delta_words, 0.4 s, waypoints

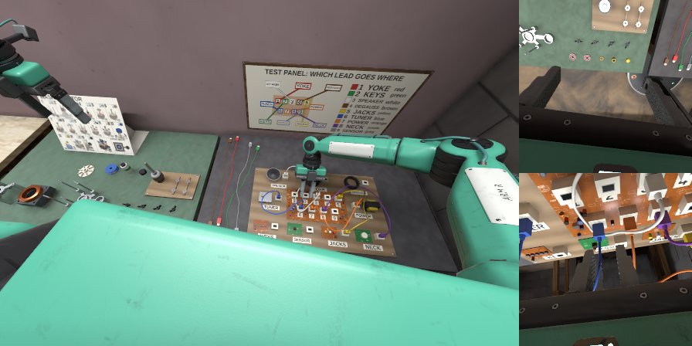R 196 657 309, -6 79 -61, 100 0 -10, 27. L -503 298 363, 0 100 0, 98 0 -20, 110. Base. Camera 764, 0 85 53, 100 0 0

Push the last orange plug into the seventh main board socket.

R left 10 down 35 near 15 tipaway 0 L right 1 up 1 tipaway 0 B500500500
